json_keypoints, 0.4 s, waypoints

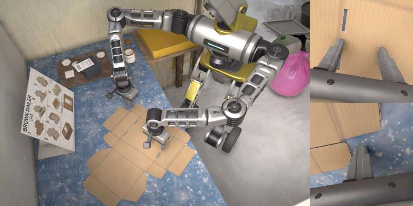R 409 -283 15, 0 5 -100, 1 -100 -5, 0. L 507 -32 14, 0 0 -100, 0 -100 0, 58. Base. Camera 887 305 975, -46 -40 -79, -60 80 -5
{"right": {"points": [409.6, -288.4, 135.1, 409.4, -272.6, 15.7, 409.6, -292.6, 14.7]}, "left": {"points": [506.5, -32.0, 134.2, 506.9, -70.9, 14.1, 506.7, 7.1, 14.2]}, "base": [0.0, 0.0, 0.000]}

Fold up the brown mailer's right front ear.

{"right": {"points": [410.7, -280.6, 130.0, 410.3, -264.5, 10.6, 410.5, -284.8, 9.6]}, "left": {"points": [506.7, -32.0, 123.2, 506.9, -70.9, 3.1, 506.7, 7.1, 3.2]}}
